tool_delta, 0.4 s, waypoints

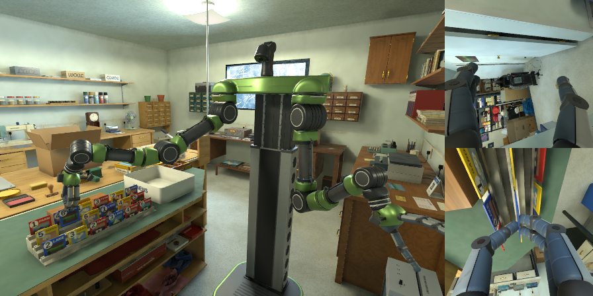R -608 435 850, -6 97 -23, 82 -9 -56, 0, tips 0 -8 145, 12 8 146, -12 7 147. L 556 391 545, 34 31 -89, -11 95 29, 126, tips 0 75 145, 12 -74 147, -12 -74 147. Base. Camera 587, 0 22 98, 100 -1 0

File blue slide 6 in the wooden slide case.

R543475427499499500500t500508496i500493497m500491496 L500500500499500501500 B500500500
